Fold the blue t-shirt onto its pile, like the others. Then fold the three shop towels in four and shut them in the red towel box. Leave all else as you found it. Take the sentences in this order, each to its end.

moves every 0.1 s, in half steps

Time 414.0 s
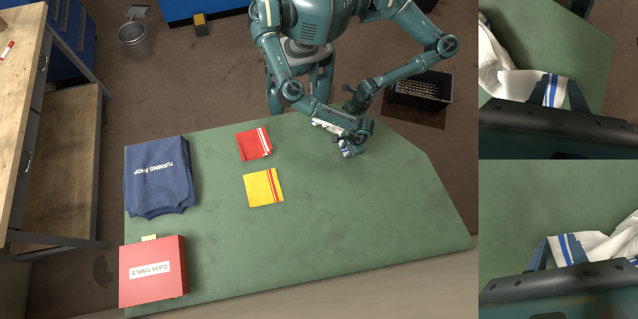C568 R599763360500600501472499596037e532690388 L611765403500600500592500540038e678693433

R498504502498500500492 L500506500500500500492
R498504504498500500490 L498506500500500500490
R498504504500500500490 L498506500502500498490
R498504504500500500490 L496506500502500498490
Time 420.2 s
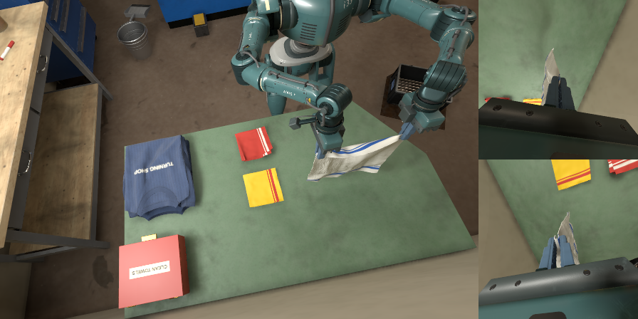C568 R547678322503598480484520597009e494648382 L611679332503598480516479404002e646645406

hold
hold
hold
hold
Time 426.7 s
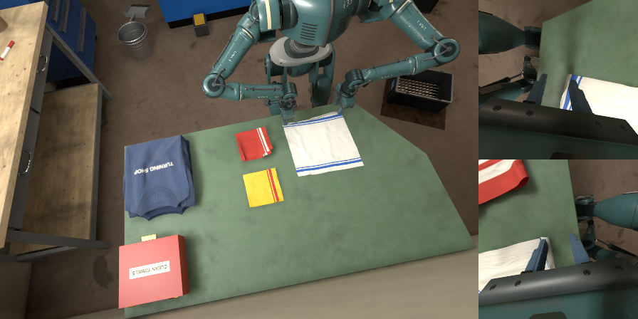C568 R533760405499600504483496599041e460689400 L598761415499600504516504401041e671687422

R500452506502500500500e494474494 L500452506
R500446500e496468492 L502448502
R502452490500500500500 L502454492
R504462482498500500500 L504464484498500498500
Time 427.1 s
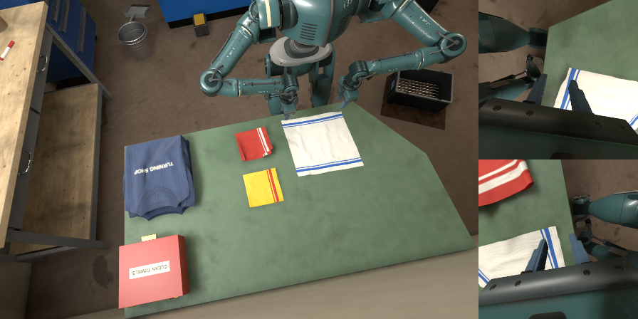C568 R533749405499600505483495599041e459683399 L599750416499600505516505401041e672682422

R507468470 L505468470
R509472462498500500500 L509472462
R511474450 L511474450498500500500
R513476440498500500500 L513476442
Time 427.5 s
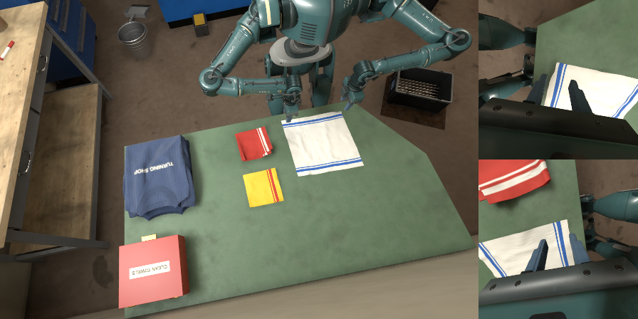C568 R534743398499600503483497599041e460679397 L600744409500600504516504401041e673677421

R516480430498500498500 L514480432498500500500e498478494
R516484422496500498500 L516484422496500500500e496478492
R518488414 L518488412
R520490410 L520490410
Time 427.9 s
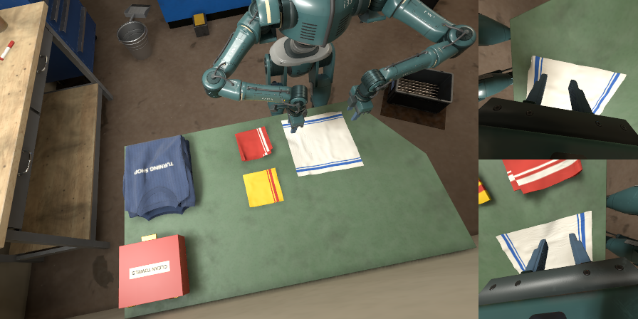C568 R538739382500600501483499599041e465677393 L603740393499600501516501401041e672673419

R516494424498500500500 L516494424498500498500
R511498446 L511498446
R505500472 L505498472498500500500
hold
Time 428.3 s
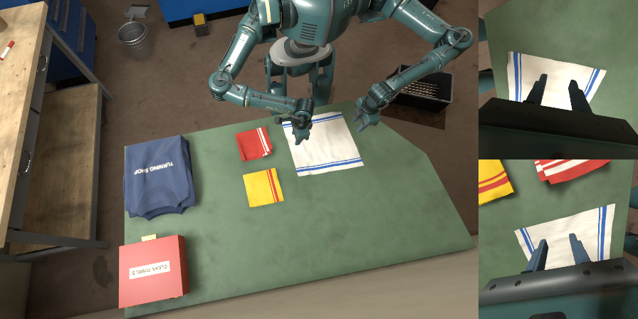C568 R541738367500600501483499599041e470677390 L607739378500600501516501401041e669673417

hold
L500502500
hold
hold
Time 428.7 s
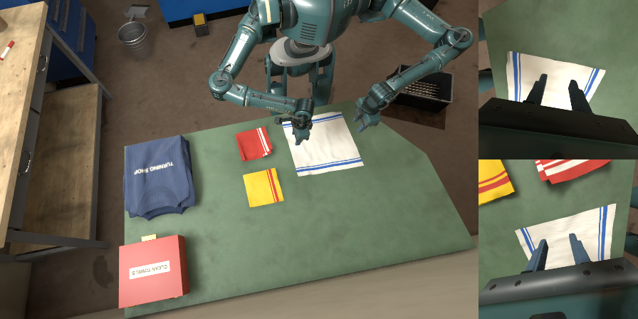C568 R541738367500600500483500599041e470677390 L607739378500600500516500401041e669673417

hold
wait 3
R498514504 L500514500
R498530506 L500530500
R498548510 L500548500
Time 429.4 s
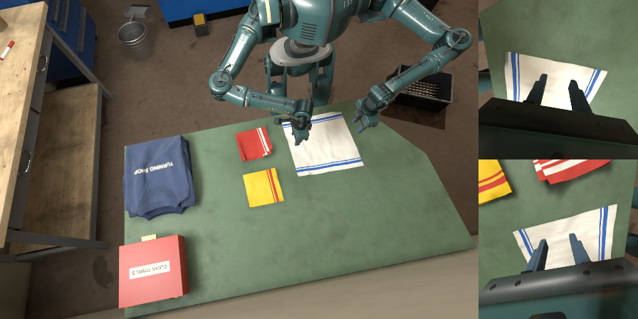C568 R541741368500600500483500599041e470678390 L607743378500600500516500401041e669674417

R498560512e500520504 L500558500
R498560510 L500558502
R498552508 L498552500e492520498
R500544506 L498544500e494512498
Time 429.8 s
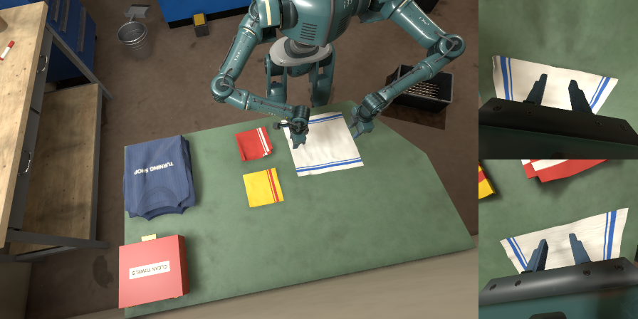C568 R540754370500600501484499599041e470683391 L607755378500600500516500401041e667680417

R500536502 L500536500
R500530500 L500532500
R498526500 L500528500
R498522500 L500522500
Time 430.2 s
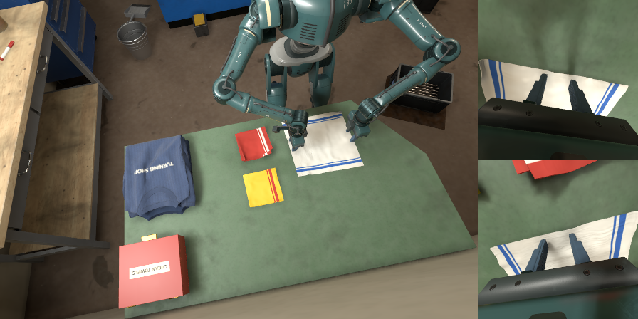C568 R540761370500600501484499599041e471686392 L607762378500600500516500401041e666683417

R500518502 L500518500
R500512500 L500512500
R500506500 L500506500
R500504500
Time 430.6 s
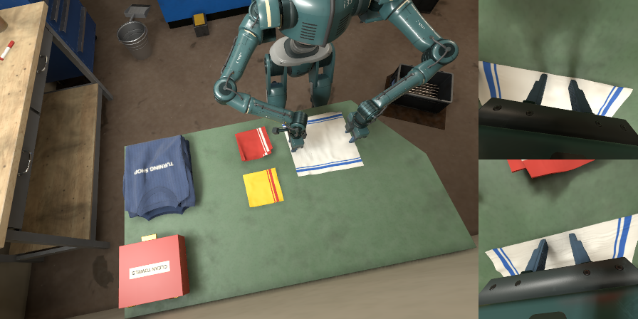C568 R540763370500600500484500599041e472688392 L607765378500600500516500401041e666685417

hold
hold
R500504500500500500491 L500504500500500500490
L500504500500500500490
L500504500500500500496
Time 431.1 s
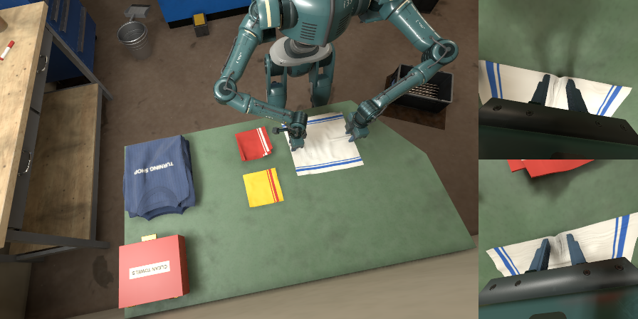C568 R541763370500600500484500599032e472688392 L607765378500600500516500401033e666685417

R500504500500500500503 L500504500500500500503
R500504500500500500494 L500504500500500500490
L500504500500500500490
L500504500500500500490
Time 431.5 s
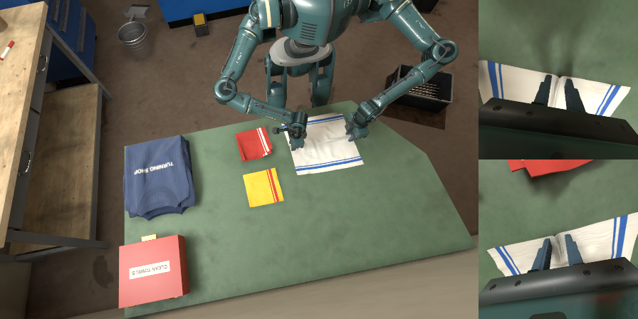C568 R541763370500600500484500599026e472688392 L607765378500600500516500401025e666685417

hold
L500504500500500500503
hold
R498504500500500500492 L500504500500500500490
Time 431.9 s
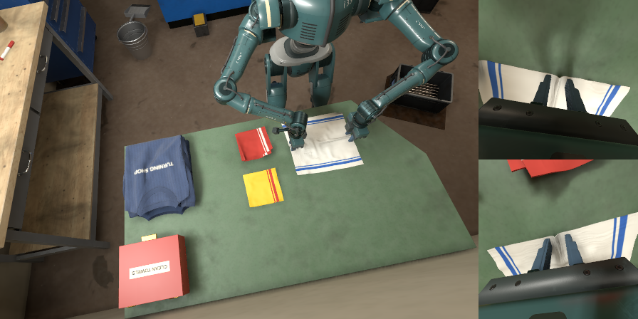C568 R541763370500600500484500599026e472688392 L607765378500600500516500401027e665685417

L500504500500500500490
L500504500500500500496
L500504500500500500503
R500504500500500500493 L500504502502500500492
